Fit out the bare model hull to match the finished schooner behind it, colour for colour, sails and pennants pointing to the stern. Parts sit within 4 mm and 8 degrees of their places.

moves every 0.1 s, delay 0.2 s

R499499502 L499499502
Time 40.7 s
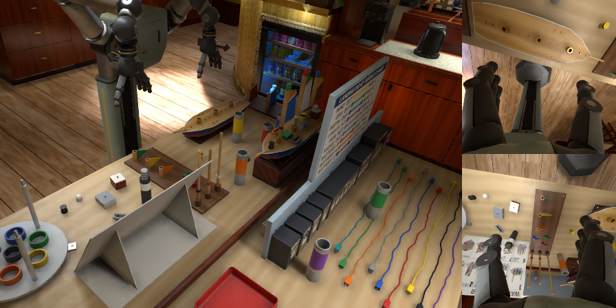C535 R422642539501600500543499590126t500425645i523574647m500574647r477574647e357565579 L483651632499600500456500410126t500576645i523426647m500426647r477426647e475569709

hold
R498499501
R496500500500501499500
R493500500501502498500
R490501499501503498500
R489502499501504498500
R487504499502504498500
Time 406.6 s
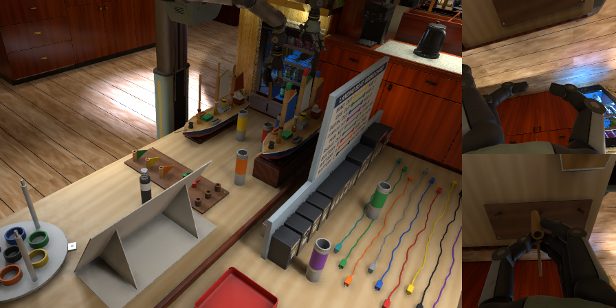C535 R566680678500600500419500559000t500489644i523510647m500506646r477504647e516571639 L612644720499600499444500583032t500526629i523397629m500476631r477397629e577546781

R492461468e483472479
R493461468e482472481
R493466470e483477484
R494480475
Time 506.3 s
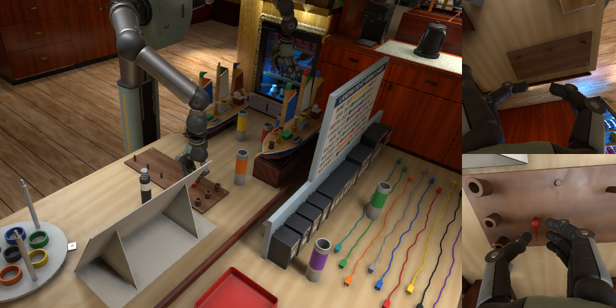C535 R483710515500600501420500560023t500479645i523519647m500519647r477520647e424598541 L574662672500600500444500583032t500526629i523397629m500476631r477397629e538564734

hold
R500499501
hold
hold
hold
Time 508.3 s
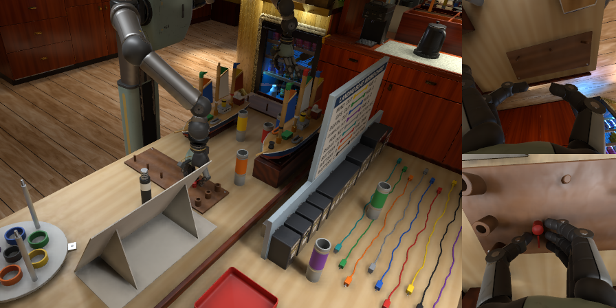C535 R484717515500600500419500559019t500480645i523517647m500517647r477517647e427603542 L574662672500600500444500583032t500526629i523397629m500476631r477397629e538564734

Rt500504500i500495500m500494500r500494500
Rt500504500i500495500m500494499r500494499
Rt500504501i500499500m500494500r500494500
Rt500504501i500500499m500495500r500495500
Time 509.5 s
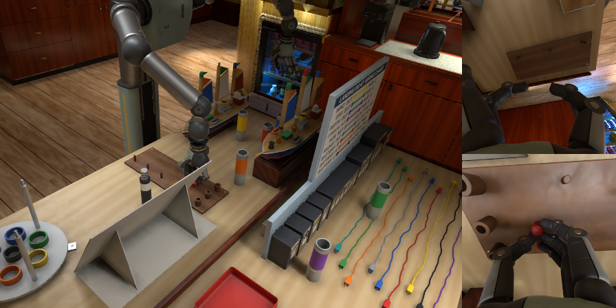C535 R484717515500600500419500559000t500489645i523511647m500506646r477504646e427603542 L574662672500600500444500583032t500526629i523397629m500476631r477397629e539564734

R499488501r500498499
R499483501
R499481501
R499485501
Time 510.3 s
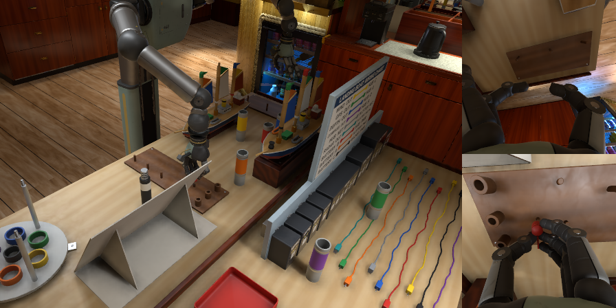C535 R484709515500600500419500559000t500489645i523511647m500506646r477505647e425598541 L574662672500600499444500583032t500526629i523397629m500476631r477397629e538564734

R510481525
R514474534500500500500
R517470539
R518469541e511483504
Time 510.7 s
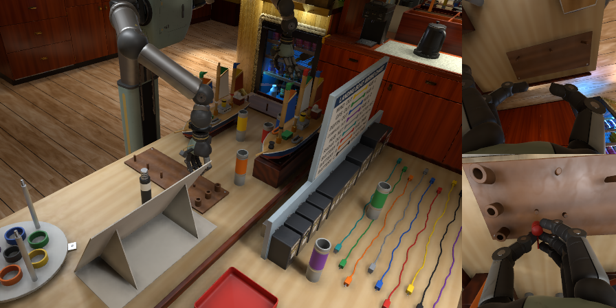C535 R486706520500600500419500559000t500489645i523511647m500506646r477505647e424596541 L574662672500600500444500583032t500526629i523397629m500476631r477397629e539564734

R518469540
R518469540501500501500
R518469541t500506498i500495498m500496499
R518469541t500505498m500497499
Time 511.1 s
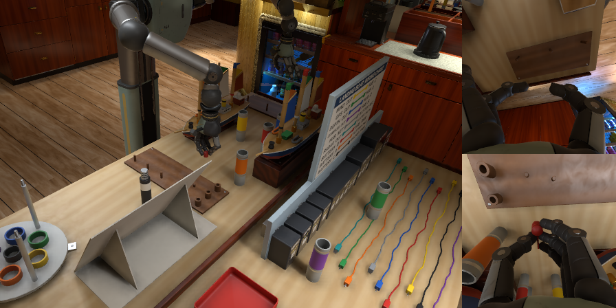C535 R494693537500600500419500559000t500489645i523511647m500506646r477505647e427589542 L574662672500600500444500583032t500526629i523397629m500476631r477397629e539564734

R517469541e521478512
R515468542i500496498e521473514
R513468542e521473516
R511469543501500501500e520475517
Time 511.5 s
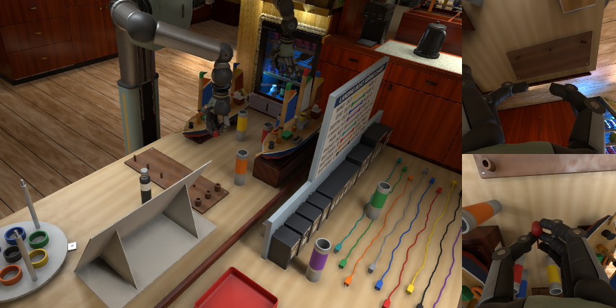C535 R502680554499600500419499559000t500488645i523510647m500506647r477505647e433581545 L574662672500600500444500583032t500526629i523397629m500476631r477397629e538564734

R509468543e518473518
R506468544e516472519
R503468543e513475518
R500468544e511473520
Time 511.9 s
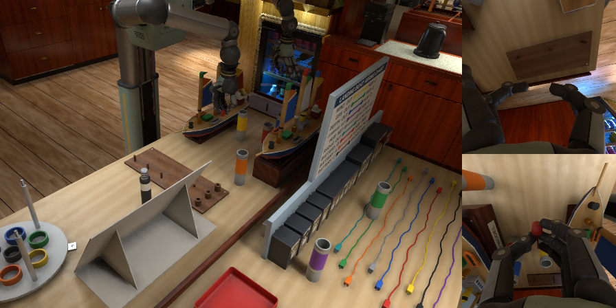C535 R507666573498600501419498559000t500488645i523510647m500506647r477505647e441569552 L574662672500600500444500583032t500526629i523397629m500476631r477397629e538564734

R498469544e509474520
R496469544e508474521
R494469544501500501500e506473523
R494469544e506477522
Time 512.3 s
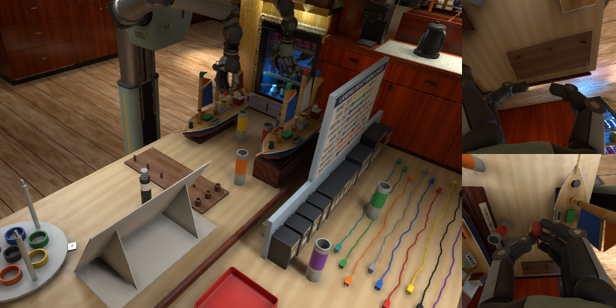C535 R507652592498600501419498559000t500488645i523510647m500506647r477505647e445557560 L574662672500600499444500583032t500526629i523397629m500476631r477397629e538564734

R494470544t500507497i500495498m500496498e507482520
R493470544t500506497i500496498m500497498e507482521
R493472545t500505498m500497499r500499500e504477527
R493476546e505479528
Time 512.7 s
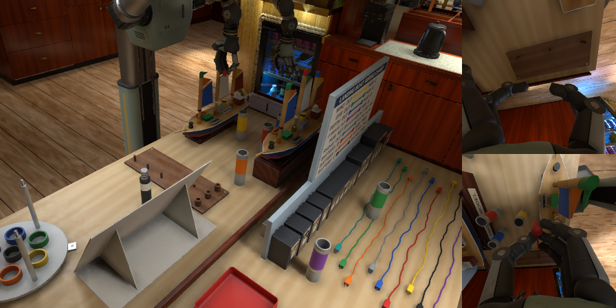C535 R505639612498600501419497559000t500489645i523510647m500505646r477505647e447546570 L574662672500600499444500583032t500526629i523397629m500476631r477397629e538564734

R493484544t500506498e509489524
R495500533i500496499r500497499e512500515
R497513519e513507507
R498511508t500506497m500496498
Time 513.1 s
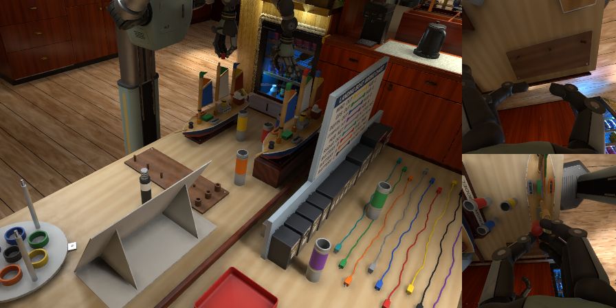C535 R502629632497600501419497559000t500489645i523510646m500506647r477506647e449538581 L574662672500600499444500583032t500526629i523397629m500476631r477397629e538564734

R498504501501501500500i500495498
hold
R497499500501500500500
R497499500
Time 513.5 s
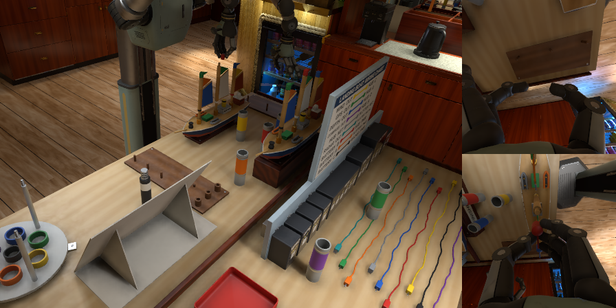C535 R502633637497600502420497559000t500489645i523511647m500505646r477505647e452540583 L574662672499600499444500583032t500526629i523397629m500476631r477397629e538564733

R495500496
R492501492500499499500
R492502492
R493502494
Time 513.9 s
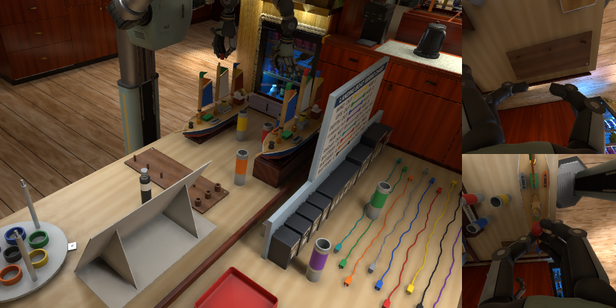C535 R501633637497600503420496559000t500489644i523510646m500505646r477505647e452540582 L574662672500600499444500583032t500526629i523397629m500476631r477397629e538564734

R495502496
R496502498499500500500
R497503500
R498504500
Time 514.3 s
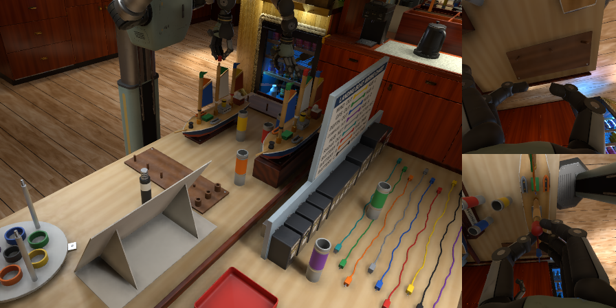C535 R499634634498600503419497559000t500489644i523510646m500505646r477505647e450541579 L574662672500600499444500583032t500526629i523397629m500476631r477397629e538564734

R499505499
R499505499
R498503500
hold
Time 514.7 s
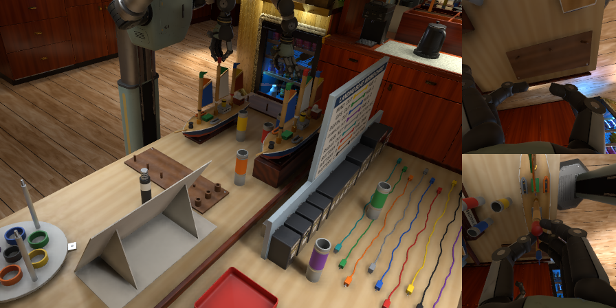C535 R498636634498600502419497559000t500489644i523510646m500505646r477505647e451541579 L574662672500600499444500583032t500526629i523397629m500476631r477397629e538564734

hold
hold
hold
hold
R498499498
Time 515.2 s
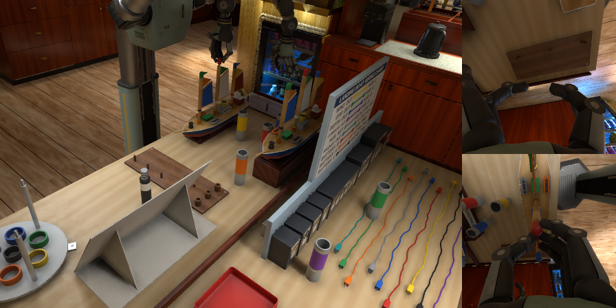C535 R498637634498600502419497559000t500489644i523510646m500505646r477505647e451542579 L574662672500600499444500583032t500526629i523397629m500476631r477397629e538564734

hold
hold
hold
R498505500500500501500
R498509500
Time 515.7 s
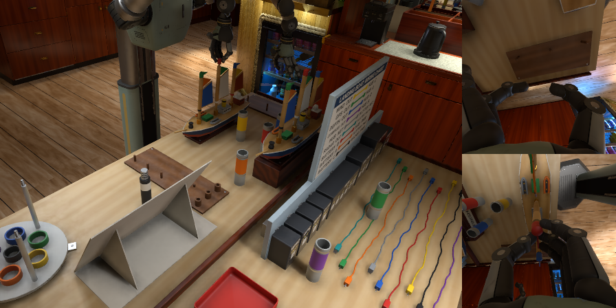C535 R498637633498600502419497559000t500489644i523510646m500505646r477505647e451542579 L574662672500600499444500583032t500526629i523397629m500476631r477397629e538564734

R498507500
hold
R498500500
Rt500508497i500496499r500496498
